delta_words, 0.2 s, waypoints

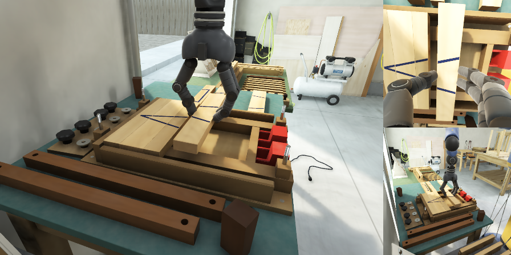R 34 204 481, 0 100 1, 95 0 -32, 42, tips 0 -32 176, 15 32 178, -15 32 178. Base. Camera 310, 0 46 89, 100 -1 0

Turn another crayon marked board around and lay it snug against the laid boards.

R down 13 near 2 tipaway 0 close 15t500521493i500483496m500483496 B500500500
